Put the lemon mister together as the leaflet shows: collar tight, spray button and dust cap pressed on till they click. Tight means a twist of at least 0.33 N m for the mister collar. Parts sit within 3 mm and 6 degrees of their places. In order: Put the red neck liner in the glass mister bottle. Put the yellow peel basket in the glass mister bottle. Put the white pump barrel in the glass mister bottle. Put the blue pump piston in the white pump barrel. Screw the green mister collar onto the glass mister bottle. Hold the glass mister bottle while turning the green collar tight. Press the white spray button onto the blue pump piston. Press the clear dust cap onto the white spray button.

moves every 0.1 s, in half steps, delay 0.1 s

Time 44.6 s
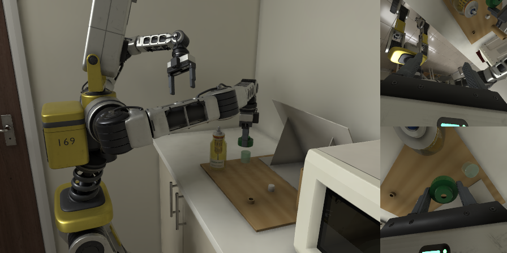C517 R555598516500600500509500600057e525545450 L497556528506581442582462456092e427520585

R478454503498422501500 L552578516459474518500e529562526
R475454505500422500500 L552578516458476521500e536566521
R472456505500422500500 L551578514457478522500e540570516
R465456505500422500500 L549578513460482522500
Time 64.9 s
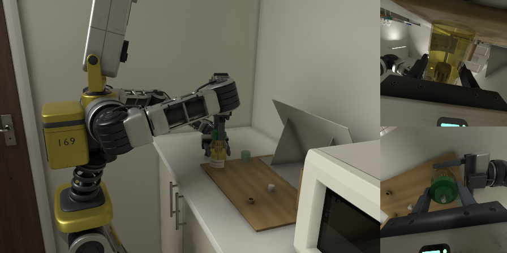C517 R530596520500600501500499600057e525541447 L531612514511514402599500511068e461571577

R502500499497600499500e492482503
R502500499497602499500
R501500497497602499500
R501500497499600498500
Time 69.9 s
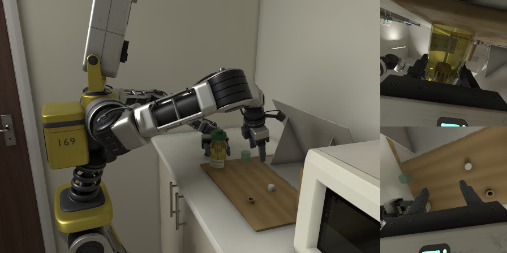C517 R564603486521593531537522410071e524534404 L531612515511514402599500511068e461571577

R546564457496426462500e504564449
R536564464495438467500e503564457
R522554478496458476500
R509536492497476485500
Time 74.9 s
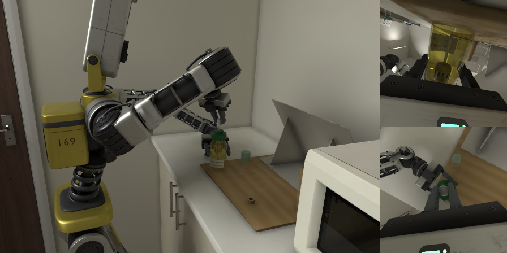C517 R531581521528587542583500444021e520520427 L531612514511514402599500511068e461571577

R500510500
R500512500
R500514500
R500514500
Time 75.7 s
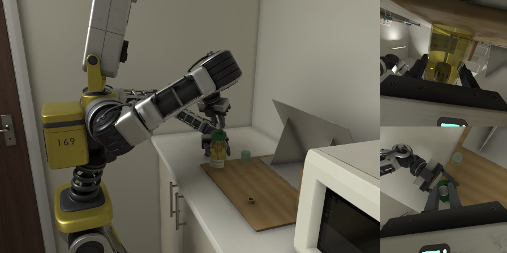C517 R531585521528586542583500445021e521521428 L531612514511514402599500511068e461571577

R502504499
R502496499
R500490500
R500486500
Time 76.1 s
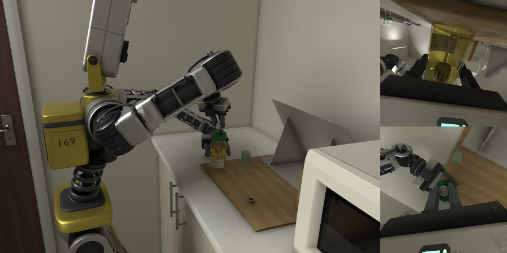C517 R531584521528587542583500444021e521521428 L531612514511514402599500511068e461571577

hold
hold
hold
R500502500
R500508500
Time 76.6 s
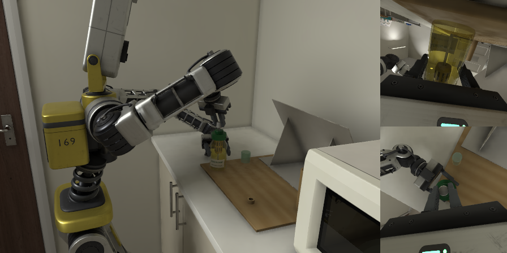C517 R531583521528587542583500444021e521521428 L531611514511514402599500511068e461571577

R499508498
hold
R500502500
hold
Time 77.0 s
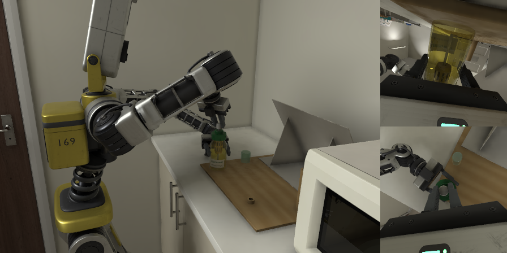C517 R531584521528587542583500445021e521521428 L531612515511514402599500511068e461571577

R500500500500500500537 L500500500500500500524
hold
hold
hold
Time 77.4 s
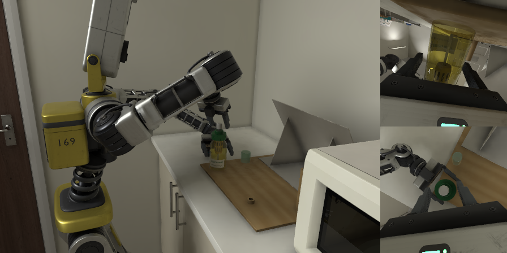C517 R531584521528587542583500445058e521521428 L531612515511514402599500511092e461571577

R500498500 L499500503
R504480502500498500500 L497496521
R514462507500496500500 L495494542e496492508
R540470524500490500500 L492490563e491490511
R566492537500482500500 L492486578e489496512
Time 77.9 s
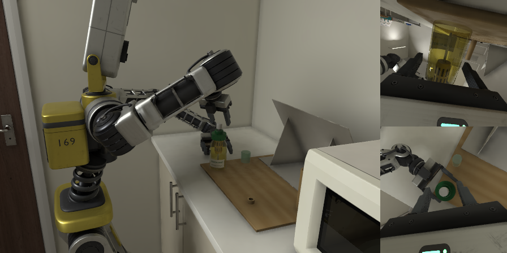C517 R533579523527586543585500447058e521522429 L530611521511514402599500511092e460570579

R576516545501476502500 L493480582e486492512
R573534545503474501500 L491472576
R568548541503472498500 L493474558
R562558538505472497500 L495482539
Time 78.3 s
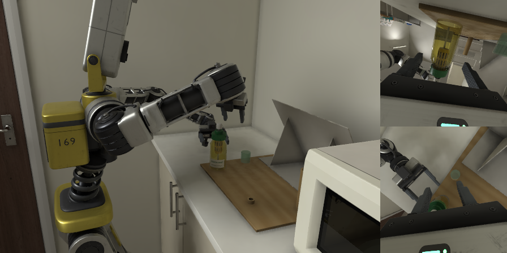C517 R549584532518586547593501463058e526535436 L528606538512514402599500512092e457568581

R553570532506472498500 L498492518
R544580526506472498500
R527586518505474497500
R514584510505478497500 L500500500
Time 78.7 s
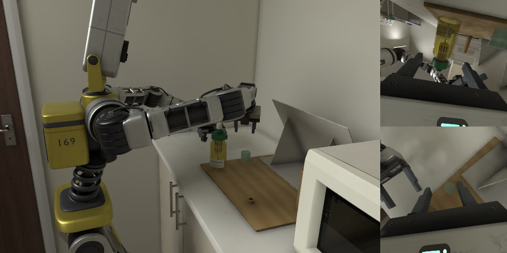C517 R560600538508584553599501483058e528551443 L528604542511514402599500512092e457568582

R505566504503484498500
R501546502503492498500
R498524501502496499500
R500510500
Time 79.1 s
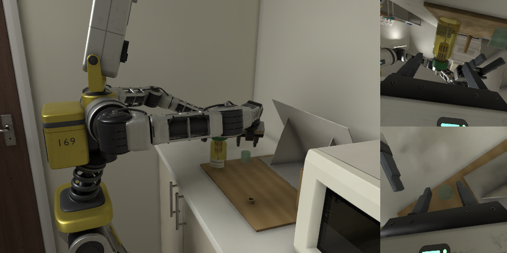C517 R561613539504583556600500494058e528559444 L528604542511514402599500512092e457568582

hold
hold
R500516500
R500534500
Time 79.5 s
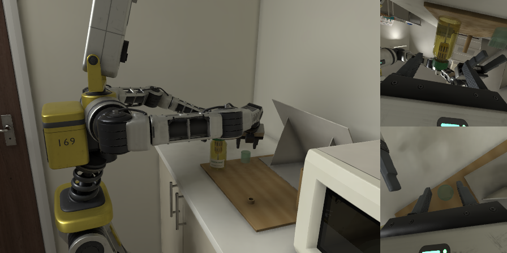C517 R561614539503583556600500494058e528560444 L528604542511514402599500511092e457568582

R500542500
R500536500
R498526501
R500518500
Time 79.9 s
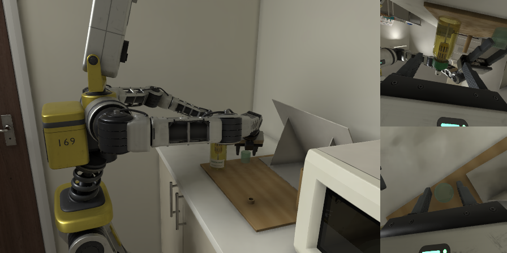C517 R561622539503583556600500494058e528564445 L528604542511514402599500511092e457568582

R500510500
hold
hold
hold
R500500500500500500460
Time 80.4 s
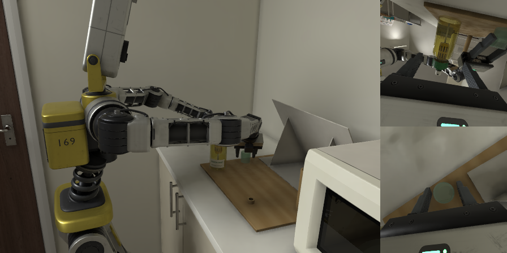C517 R561623539503583556600500494058e528565445 L528604542511514402599500511092e457568582

R500500500500500500460
R500500500500500500460
R500500500500500500490
R500488500500500500490
R502466499500502500490
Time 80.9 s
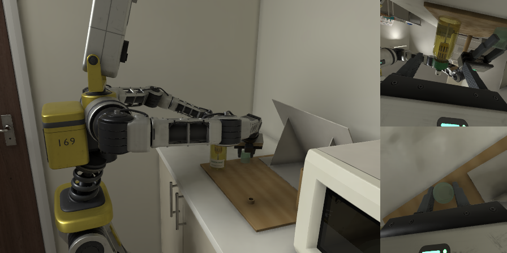C517 R561623539503583556600500494041e528564445 L528604542511514402599500511092e457568582

R502440499500506500500
R500418500500508500500
R500408500500512500500e501440494
R502404499500516500500e496434491
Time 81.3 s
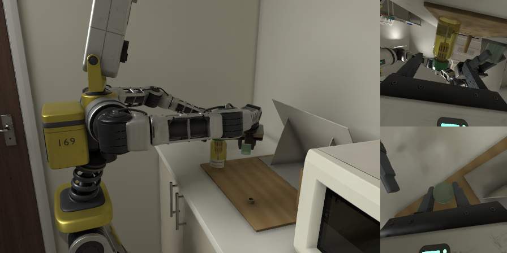C517 R561609539506583555599500489041e528554443 L528604542511514402599500511092e457568582

R494404494500518500500e495434489
R479406487500518500500
R465412480500520500500
R452422472500520500500
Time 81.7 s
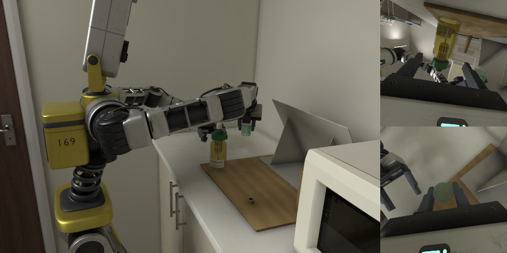C517 R558588537514583554597500475041e527539438 L528604542511514402599500511092e457568582

R440434468500516500500
R434446463499514503500
R439460466499512503500
R452478475498508501500
